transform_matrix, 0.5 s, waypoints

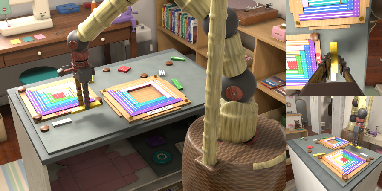R 546 290 85, 5 -3 -100, -98 20 -6, 24. Base. Camera -697 990 920, 68 -54 -50, -64 -77 -3
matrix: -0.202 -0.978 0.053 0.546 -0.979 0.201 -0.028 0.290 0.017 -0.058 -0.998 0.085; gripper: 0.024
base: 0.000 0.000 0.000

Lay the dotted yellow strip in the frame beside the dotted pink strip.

matrix: -0.205 -0.970 0.132 0.558 -0.977 0.195 -0.081 0.083 0.052 -0.145 -0.988 0.086; gripper: 0.017
